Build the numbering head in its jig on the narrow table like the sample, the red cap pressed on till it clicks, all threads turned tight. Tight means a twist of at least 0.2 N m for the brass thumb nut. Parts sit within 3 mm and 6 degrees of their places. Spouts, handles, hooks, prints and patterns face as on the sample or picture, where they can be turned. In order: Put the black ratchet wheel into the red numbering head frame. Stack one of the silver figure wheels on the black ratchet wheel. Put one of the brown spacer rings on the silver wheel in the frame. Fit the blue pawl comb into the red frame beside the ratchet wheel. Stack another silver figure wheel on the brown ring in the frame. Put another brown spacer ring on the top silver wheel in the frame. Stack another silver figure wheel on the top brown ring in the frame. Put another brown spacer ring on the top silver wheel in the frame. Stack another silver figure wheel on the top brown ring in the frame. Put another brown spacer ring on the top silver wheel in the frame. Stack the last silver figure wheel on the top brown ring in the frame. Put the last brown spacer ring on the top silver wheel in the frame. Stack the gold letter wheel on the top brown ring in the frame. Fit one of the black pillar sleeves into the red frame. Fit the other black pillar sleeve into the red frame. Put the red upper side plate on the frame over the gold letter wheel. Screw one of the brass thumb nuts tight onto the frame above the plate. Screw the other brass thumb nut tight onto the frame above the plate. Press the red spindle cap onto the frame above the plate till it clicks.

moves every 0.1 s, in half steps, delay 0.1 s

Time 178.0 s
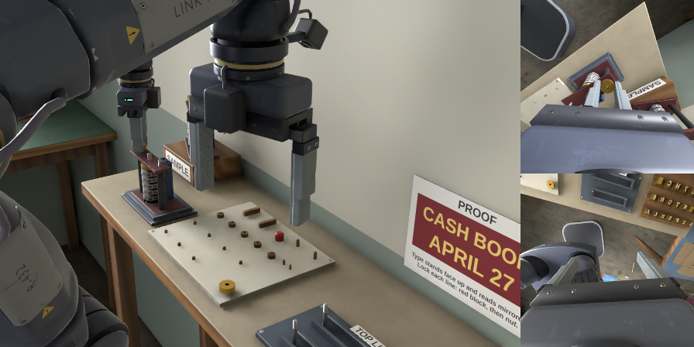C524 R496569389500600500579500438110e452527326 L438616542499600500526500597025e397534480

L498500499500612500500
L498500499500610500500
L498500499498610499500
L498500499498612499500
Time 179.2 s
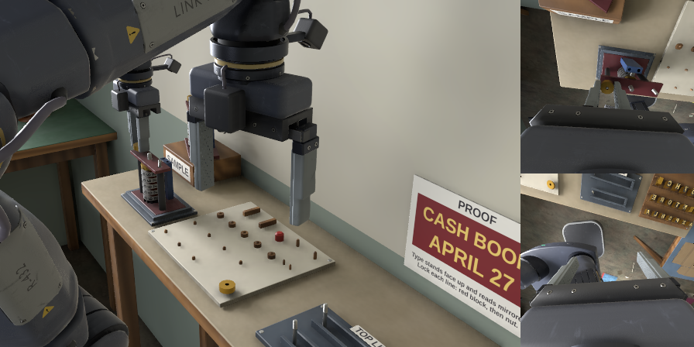C524 R496569389500600500579500438110e452527326 L438616542500600500540500408024e384537490

L498500499498610499500
L498500499498614499500
L498500499500612500500
L498500499500610500500
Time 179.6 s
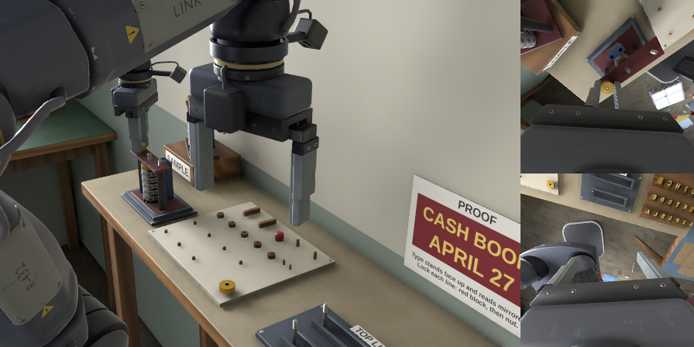C524 R496569389500600500579500438110e452527326 L438616542500600500460500408024e380539493

L498500499500610500500
L498500499500612500500
L498500499500610500500
L498500499500610500500
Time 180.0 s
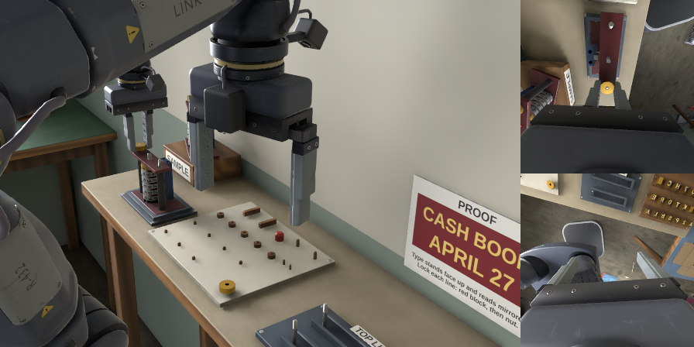C524 R496569389500600500579500438110e452527326 L438616542500600500406500466024e378542495

L498500499500612500500
L498500499500604500500
L500500500500568500500
hold
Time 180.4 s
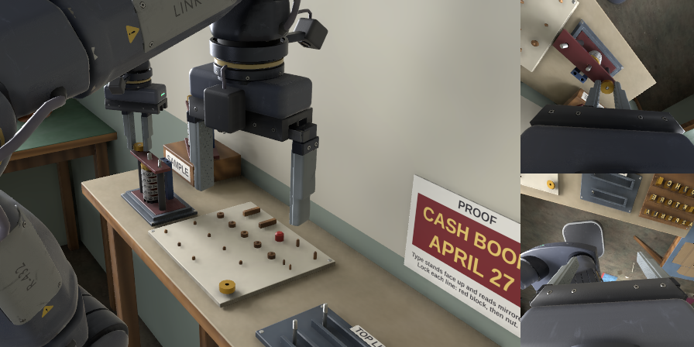C524 R496569389500600500579500438110e452527326 L438616542500600500409500540024e375544497

L500500500500504500500
hold
L498498499
hold
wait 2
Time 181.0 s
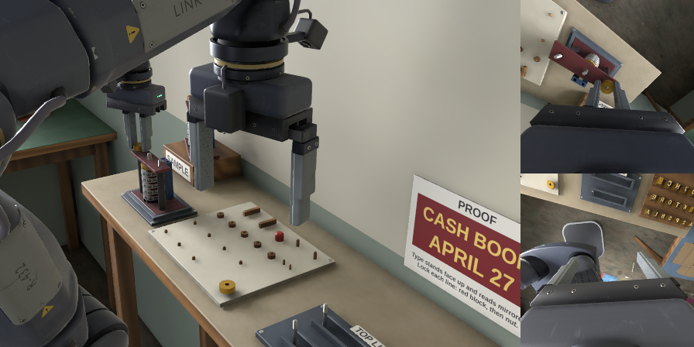C524 R496569389500600500579500438110e452527326 L438616542500600500411500545024e375544497

L498498499500500500500
hold
hold
hold
L498498499500500500511
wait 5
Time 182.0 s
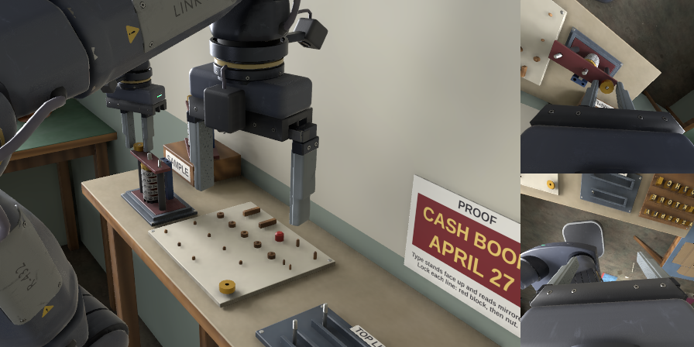C524 R496569389500600500579500438110e452527326 L438616542500600500411500545035e375544497

hold
L499500497500472500500
L501500498500428500500
L501500498500400500500
L498500499500392500500
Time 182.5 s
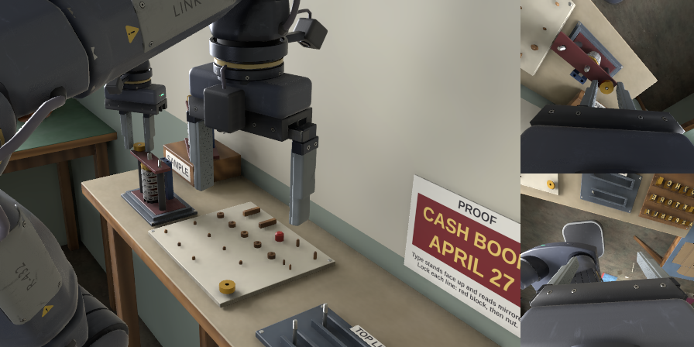C524 R496569389500600500579500438110e452527326 L438616542500600500401500512035e377542496

L498498499500392500500
L498498499500390500500
L501498498502392501500
L499498497502392501500
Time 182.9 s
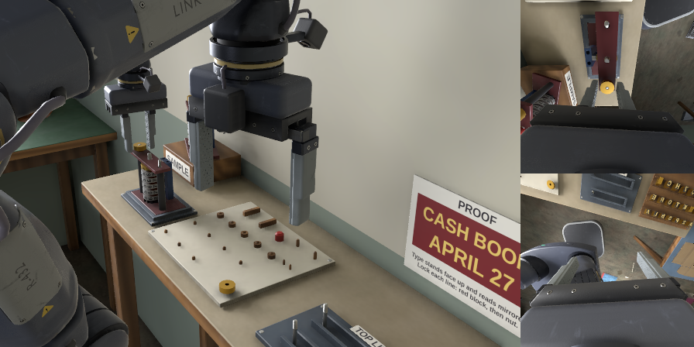C524 R496569389500600500579500438110e452527326 L438616542500600500422500437035e380540493

L499498497500390500500
L498498499500392500500
L498498499500390500500
L498498499500392500500
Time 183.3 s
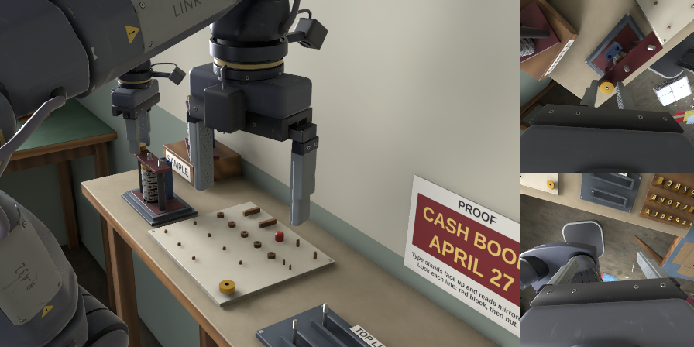C524 R496569389500600500579500438110e452527326 L438616542500600500491500400035e383538490

L499498497500390500500
L499500497500392500500
L498500499502392501500
L498498499502392501500
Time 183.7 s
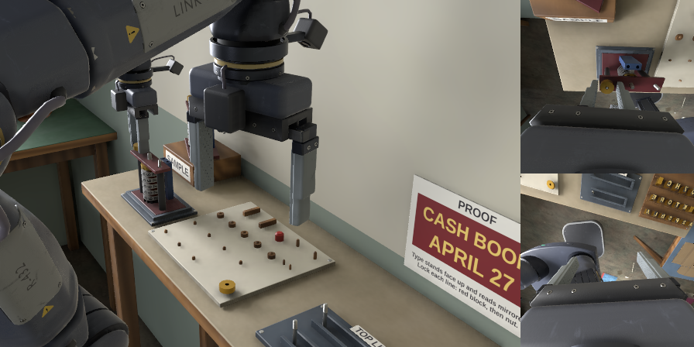C524 R496569389500600500579500438110e452527326 L438616542500600500566500425035e387536487

L499498497500392500500
L499498497501392498500
L498498499501392498500
L498498499500392500500
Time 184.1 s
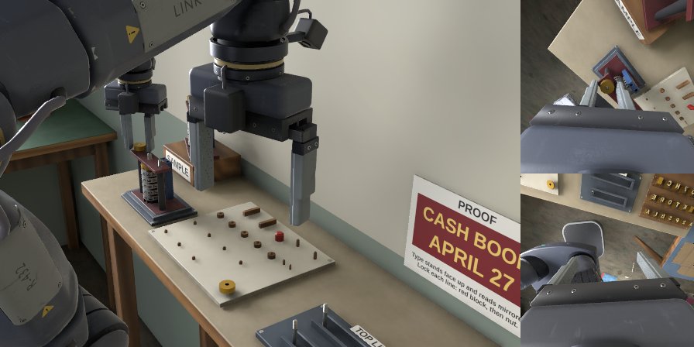C524 R496569389500600500579500438110e452527326 L438616542500600500600500496035e390534484

L498500499500392500500
L500500500500390500500e515498491
L498498499500392500500
L498498499500392500500
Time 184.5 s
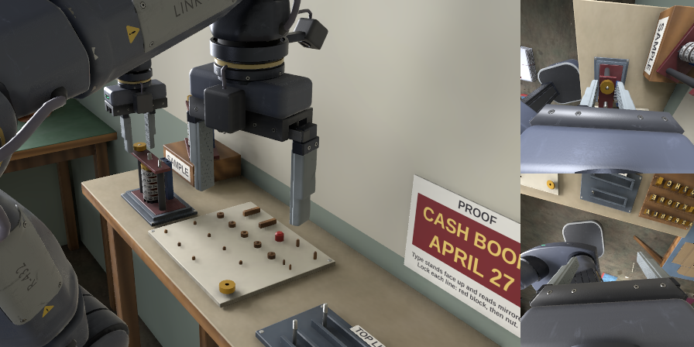C524 R496569389500600500579500438110e452526326 L438616542500600500572500569035e394534482

L499498497502390501500
L499498497502392501500
L498498499500420500500
L498498499500462500500
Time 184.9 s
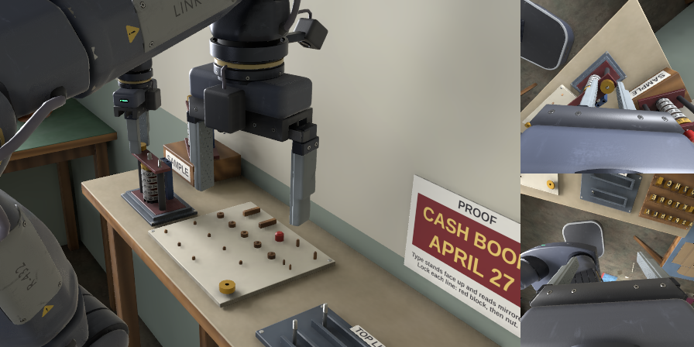C524 R496569389500600500579500438110e452527326 L438616542499600500503500600035e399533479

hold
hold
L498500499501500498466
hold
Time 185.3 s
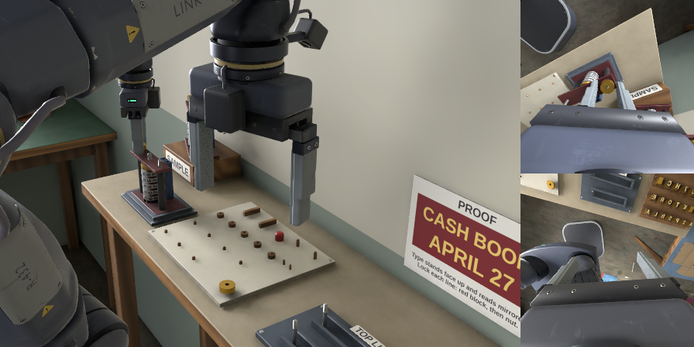C524 R496569389500600500579500438110e452527326 L438616542499600500494500600035e399533479

L498498499500500500500
hold
hold
hold
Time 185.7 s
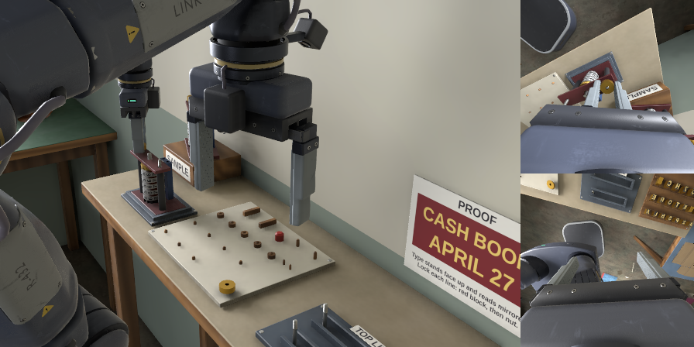C524 R496569389500600500579500438110e452527326 L438616542500600500494500600025e399533479

hold
L498500499500528500500
L498500499500572500500
L498500499500600500500
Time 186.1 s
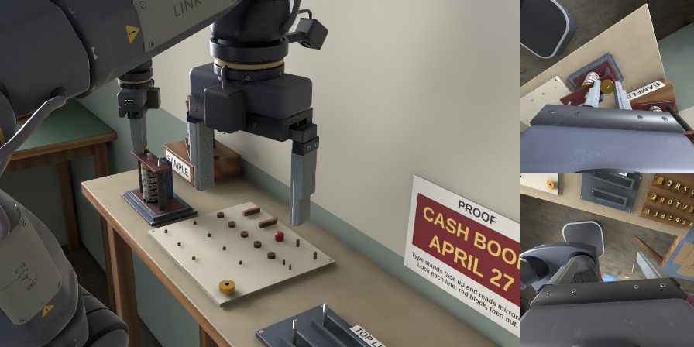C524 R496569389500600500579500438110e452526326 L438616542500600500518500598025e397533480

L498500499500608500500
L498500499500610500500
L498500499498608499500
L498500499498608499500
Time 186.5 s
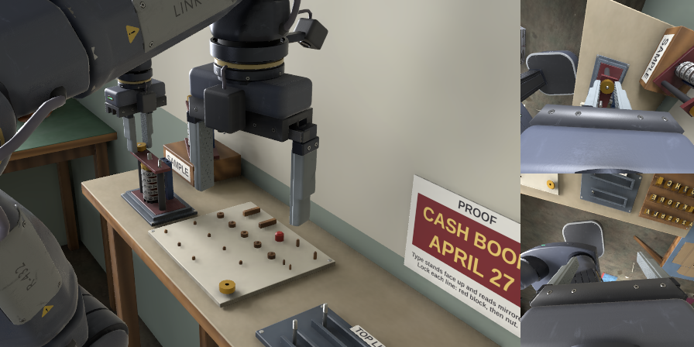C524 R496569389500600500579500438110e452526326 L438616542500600500583500556025e393534483

L498500499500610500500
L498500499500608500500
L498500499500608500500
L498500499500608500500
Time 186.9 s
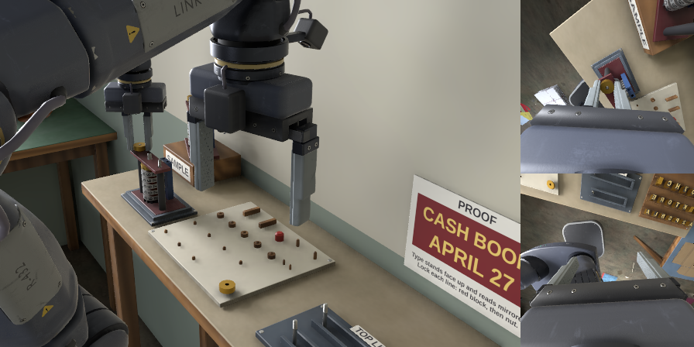C524 R496569389500600500579500438110e452526326 L438616542500600500598500479025e389535486

L498500499500612500500
L499500497500612500500
L499500497500608500500
L499500497500608500500
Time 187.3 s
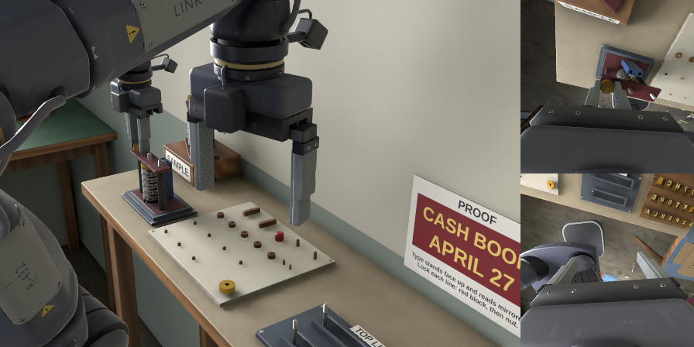C524 R496569389500600500579500438110e452526326 L438616542500600500552500415025e385536489

L499500497500610500500
L499500497500610500500
L499500497500608500500
L499500497498608499500
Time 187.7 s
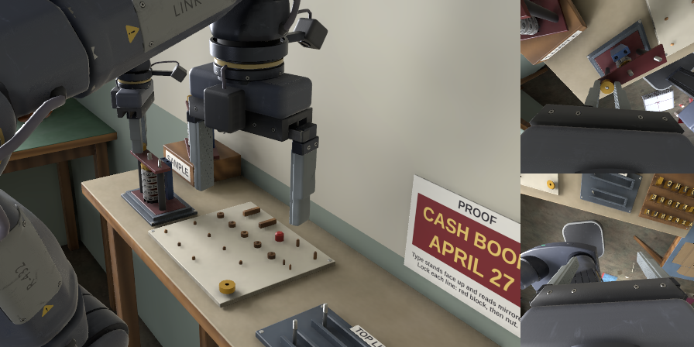C524 R496569389500600500579500438110e452527326 L438616542500600500474500403025e382538491

L499500497498608499500
L499500497500608500500
L499500497500610500500
L499500497500610500500
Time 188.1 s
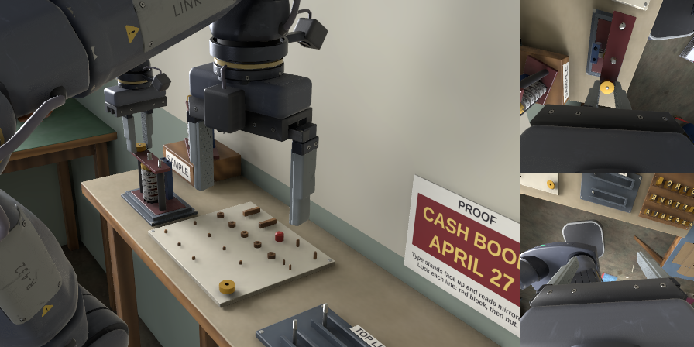C524 R496569389500600500579500438110e452527326 L438616542500600500413500451025e379540494

L499500497500610500500
L499500497500608500500
L499500497499608502500
L499500497499580502500e489516515
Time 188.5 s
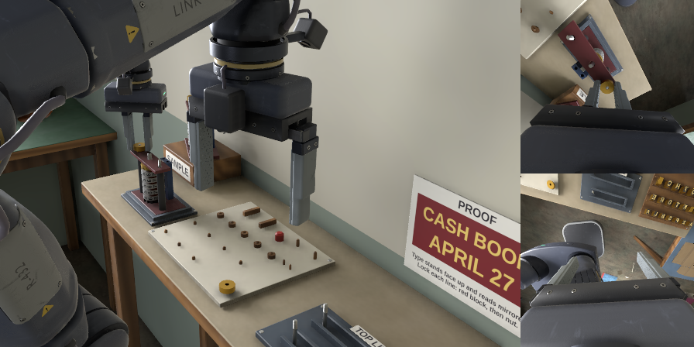C524 R496569389500600500579500438110e452527326 L438616542500600500404500528025e376543497

L499500497500540500500
hold
hold
L499500497500498500510
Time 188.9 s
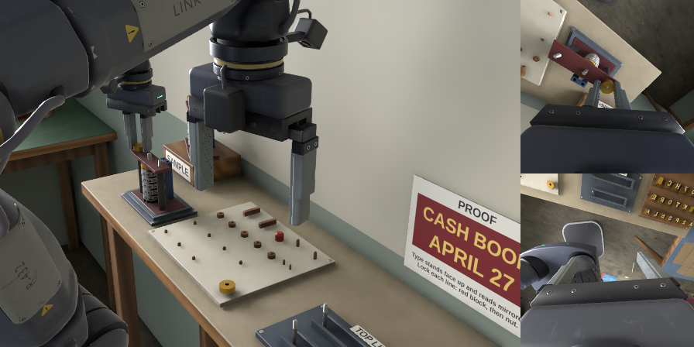C524 R496569389500600500579500438110e452526326 L438616542500600501411499545025e375544498

L499500497500498500509
hold
L498498499500500500500
L498498499500490500500
